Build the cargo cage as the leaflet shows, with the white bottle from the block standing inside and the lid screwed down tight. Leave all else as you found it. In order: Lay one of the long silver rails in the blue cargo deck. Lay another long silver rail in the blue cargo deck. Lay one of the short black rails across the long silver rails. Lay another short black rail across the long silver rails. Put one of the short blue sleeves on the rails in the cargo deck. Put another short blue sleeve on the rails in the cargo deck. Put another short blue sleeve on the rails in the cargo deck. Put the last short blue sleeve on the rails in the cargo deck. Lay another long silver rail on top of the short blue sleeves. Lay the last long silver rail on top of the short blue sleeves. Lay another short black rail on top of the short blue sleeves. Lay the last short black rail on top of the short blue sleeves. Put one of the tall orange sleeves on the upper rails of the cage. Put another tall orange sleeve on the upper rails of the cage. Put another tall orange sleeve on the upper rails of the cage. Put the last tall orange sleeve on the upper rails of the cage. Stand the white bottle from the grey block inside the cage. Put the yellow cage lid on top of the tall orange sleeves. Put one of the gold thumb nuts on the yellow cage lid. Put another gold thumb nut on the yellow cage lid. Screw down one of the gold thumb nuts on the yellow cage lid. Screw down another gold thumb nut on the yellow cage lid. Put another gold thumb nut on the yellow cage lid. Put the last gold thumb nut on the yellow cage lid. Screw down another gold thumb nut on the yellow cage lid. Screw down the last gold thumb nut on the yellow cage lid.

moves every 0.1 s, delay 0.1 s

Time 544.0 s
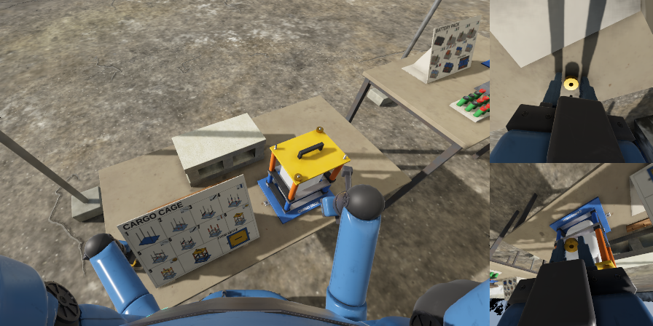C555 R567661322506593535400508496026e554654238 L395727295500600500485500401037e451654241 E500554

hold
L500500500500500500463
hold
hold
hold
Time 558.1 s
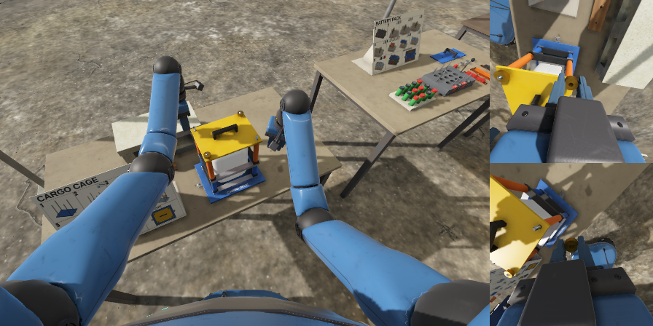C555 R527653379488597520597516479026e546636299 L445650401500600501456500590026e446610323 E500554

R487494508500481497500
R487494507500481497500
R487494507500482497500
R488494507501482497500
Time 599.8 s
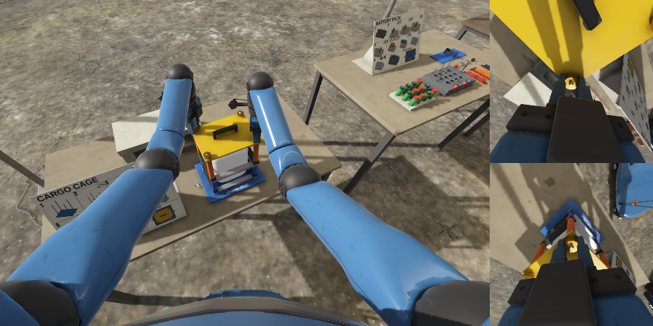C555 R512658392500600500487500401024e534615317 L452658404500600501457501410024e450608324 E500554

R500500499500524500500 L501500498500523500500
L500500498500510500500
hold
hold
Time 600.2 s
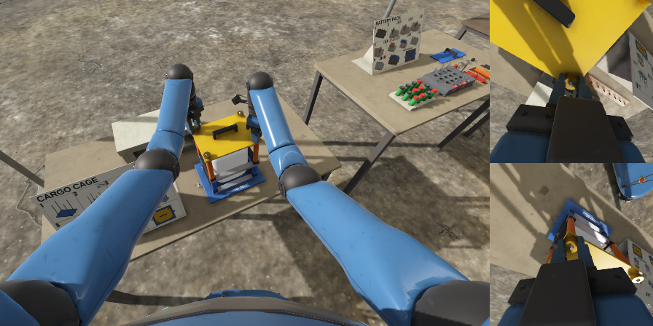C555 R512658392500600500462500407025e534615317 L452658404500600501436501424025e449608324 E500554

R500500499500519500500
R500500499500532500500
R500500499500524500500
hold
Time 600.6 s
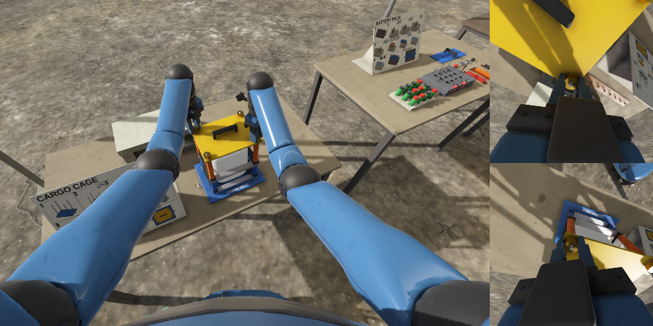C555 R512658392500600500442500419026e534615317 L452658404500600501435501424025e449608324 E500554

hold
hold
L500499499500500500500
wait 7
R500499499500501500514 L500499499500500500515
R500499499500501500510 L500499499500500500512
hold
hold
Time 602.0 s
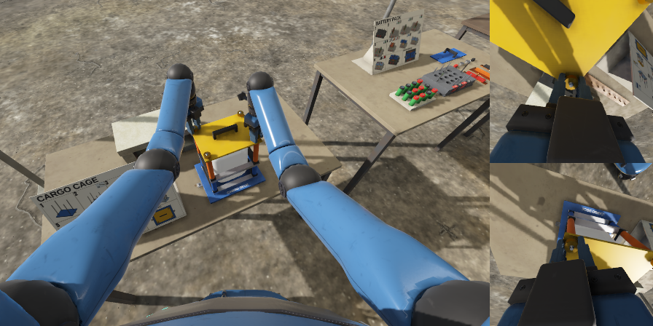C555 R513658392500600500436500424026e534615317 L452658404500600501436501423024e450608324 E500554

hold
hold
R500498500 L500498500
R500490501 L500491500500502500500
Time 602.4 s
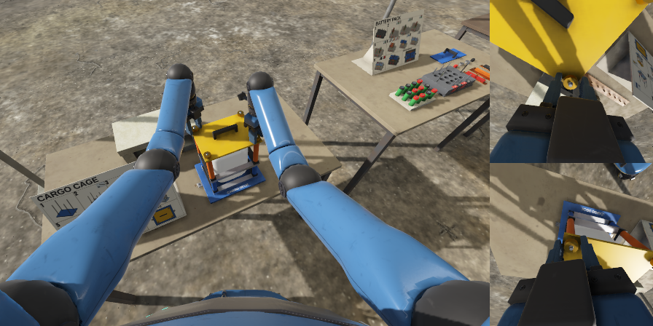C555 R513658392500600500435500424036e534615317 L452658404500600501436501424037e450608324 E500554

R499481501 L500482500
R499475501501500501500 L500474501
R498471504502500501500 L500470503501500500500
R498467509504500501500 L500466508503500500500
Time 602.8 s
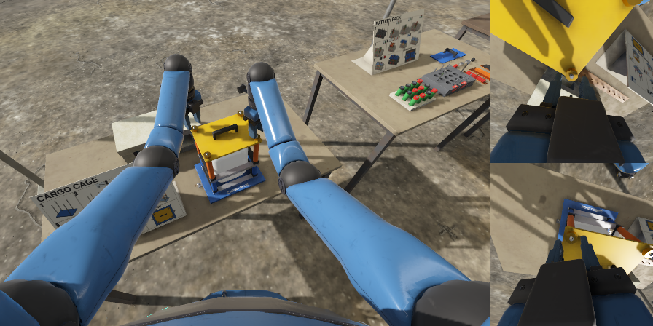C555 R512649393499600501435500424036e534613318 L452649404500600502434501425037e450607325 E500554

R496465513505500501500 L500465512504500500500
R496466515506500501500 L500465514505500500500
R496469514506500502500 L500468513505500500500
R496473512505500502500 L501472511505500500500
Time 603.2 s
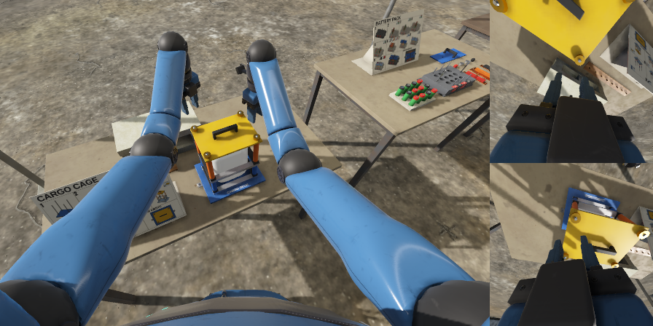C555 R511634399498600509435505424036e533606322 L452634410500600508434506425037e450600328 E500554

R497477510505500501500 L501476509504500500500
R498481508504500501500 L500481507504500500500
R498485506503500501500 L500485505503500500500
R499490504 L500489503
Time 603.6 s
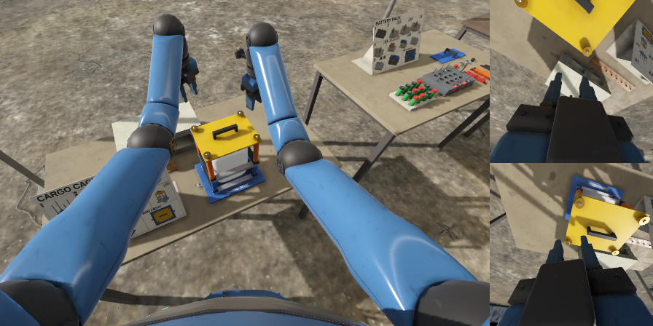C555 R509625403495599515435509425036e532601324 L452625414500599514434511425037e450595330 E500554

R499494502501500500500 L500493502501500500500
hold
R500499500
hold
hold
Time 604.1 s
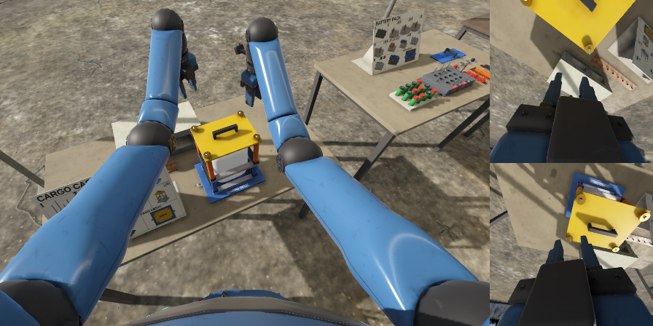C555 R509623404495598517435510425036e532599325 L452622414500599516434512426037e450593331 E500554

hold
hold
hold
L501500499
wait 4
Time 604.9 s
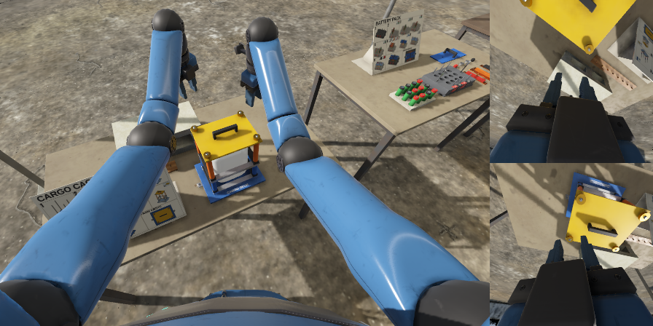C555 R509623404495598517435510425036e532599325 L452622414500599516434512426037e450594331 E500554

hold
hold
hold
hold
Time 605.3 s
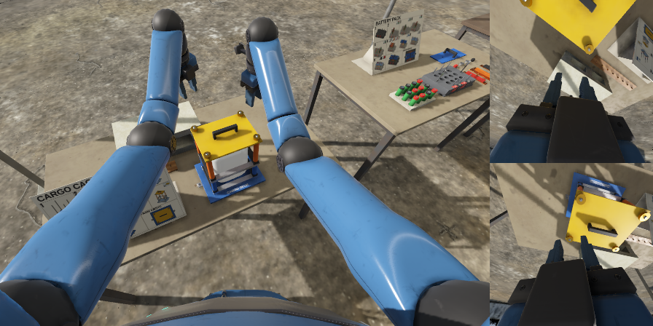C555 R509623404495598517435510425036e532599325 L452622414500599516434512426037e450594331 E500554

hold
hold
hold
hold
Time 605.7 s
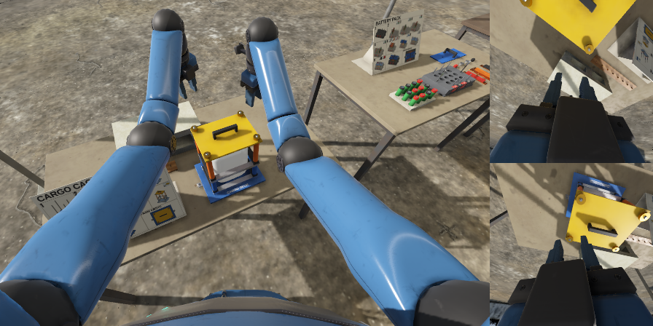C555 R509623404495598517435510425036e532599325 L452622414500599516434512426037e450594331 E500554

done
